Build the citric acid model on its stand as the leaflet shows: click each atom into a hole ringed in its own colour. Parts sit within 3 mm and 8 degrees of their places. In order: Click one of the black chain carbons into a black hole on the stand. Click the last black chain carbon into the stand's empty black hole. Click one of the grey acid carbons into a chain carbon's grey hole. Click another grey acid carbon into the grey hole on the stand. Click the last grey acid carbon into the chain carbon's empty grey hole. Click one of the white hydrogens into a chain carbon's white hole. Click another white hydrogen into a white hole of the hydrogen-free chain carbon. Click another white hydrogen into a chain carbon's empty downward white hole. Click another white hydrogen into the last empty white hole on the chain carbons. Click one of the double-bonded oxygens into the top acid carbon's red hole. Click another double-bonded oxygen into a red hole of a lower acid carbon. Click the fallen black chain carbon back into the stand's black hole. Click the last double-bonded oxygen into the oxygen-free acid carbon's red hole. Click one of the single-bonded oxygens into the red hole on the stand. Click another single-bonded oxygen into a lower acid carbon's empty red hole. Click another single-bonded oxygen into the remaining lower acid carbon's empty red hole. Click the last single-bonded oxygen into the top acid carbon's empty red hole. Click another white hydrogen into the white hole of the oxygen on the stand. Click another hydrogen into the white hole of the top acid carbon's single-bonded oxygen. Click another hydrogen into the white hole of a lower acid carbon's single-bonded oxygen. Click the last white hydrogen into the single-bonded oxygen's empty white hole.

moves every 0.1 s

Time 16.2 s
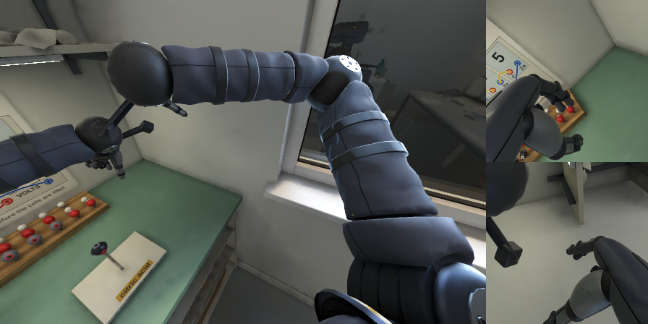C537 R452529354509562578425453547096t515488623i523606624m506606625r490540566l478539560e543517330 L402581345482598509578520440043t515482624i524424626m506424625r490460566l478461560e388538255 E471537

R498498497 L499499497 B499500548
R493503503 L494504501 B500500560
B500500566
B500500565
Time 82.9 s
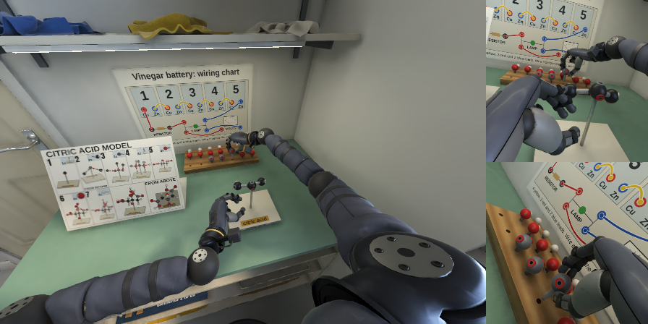C540 R487621422467590528422458547026t515525624i524565625m506566625r490543556l478542551e563592332 L499616332561554559547535419014t515467623i524438625m506438624r490460565l479461559e406600257 E470539

L507505499495500498500t500504501r500500501l500500501
L504502499497500499500
L502501499
hold
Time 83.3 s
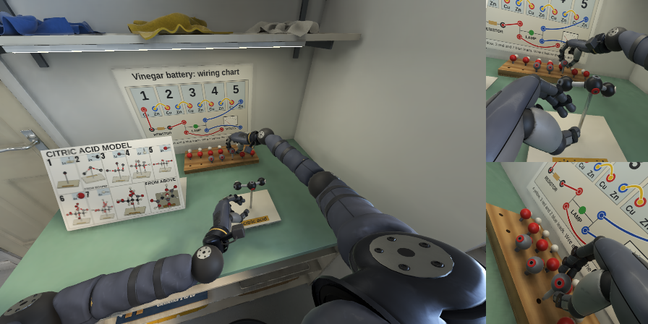C540 R487621422467590528422458547026t515525624i524565625m506566625r490543556l478542551e563592332 L501617331562556555548529417021t515471624i524435625m506435625r490460566l479461560e408601258 E470539

hold
R496491494499497498500 L503503499497498499500
R491482487497494496500 L506508497494496498500e510504504
R485475477495490493500 L510514497490494496500e516507506
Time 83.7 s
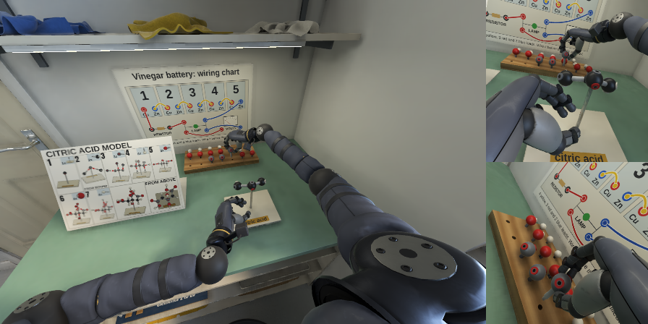C540 R485616418470592523418462543026t515525624i524565625m506566625r490543556l478542551e563590332 L503620331561558554552523418021t515471624i524435625m506435625r490460566l479461560e410602258 E470539

R479473468493488491500e498480509 L512517500486491495500e522510506
R474472459493487488500 L510518505483489493500e525510506
R473473453495487486500 L507517508482488492500e524508506
R473477448497487484500 L504515510483489493500e522506506
